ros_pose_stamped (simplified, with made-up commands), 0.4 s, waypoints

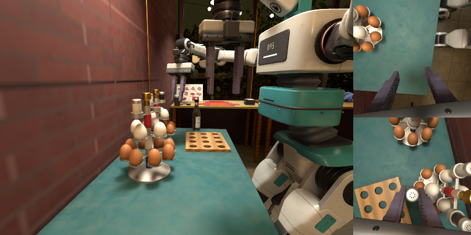R 486 -180 245, 12 22 -97, 89 -46 0, 28. L 360 200 309, 0 0 -100, -99 -11 0, 60. Base. Camera 483 698 339, 1 -98 -21, -100 0 -1
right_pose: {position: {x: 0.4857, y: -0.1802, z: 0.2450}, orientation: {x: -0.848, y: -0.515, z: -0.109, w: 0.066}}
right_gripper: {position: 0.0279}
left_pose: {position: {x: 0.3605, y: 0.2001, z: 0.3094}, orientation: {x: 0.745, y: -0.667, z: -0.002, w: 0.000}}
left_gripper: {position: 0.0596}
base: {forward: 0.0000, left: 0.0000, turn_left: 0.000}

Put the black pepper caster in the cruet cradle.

right_pose: {position: {x: 0.5201, y: -0.0474, z: 0.2931}, orientation: {x: -0.848, y: -0.515, z: -0.110, w: 0.067}}
right_gripper: {position: 0.0219}
left_pose: {position: {x: 0.3604, y: 0.2002, z: 0.3094}, orientation: {x: 0.745, y: -0.667, z: -0.002, w: 0.001}}
base: {forward: -0.0001, left: 0.0000, turn_left: 0.000}
